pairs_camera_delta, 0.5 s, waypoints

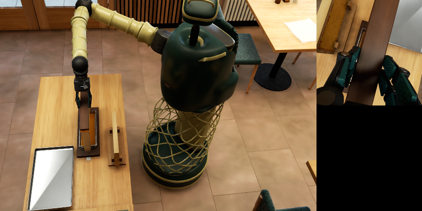R -412 -12 1754, -2 88 47, -99 6 -15, 47. Base. Camera 1622, 7 -64 -77

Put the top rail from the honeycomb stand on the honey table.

position x=+1 y=-7 z=-9 grip=-10 | base forward=+0 left=+0 turn_left=+0.0
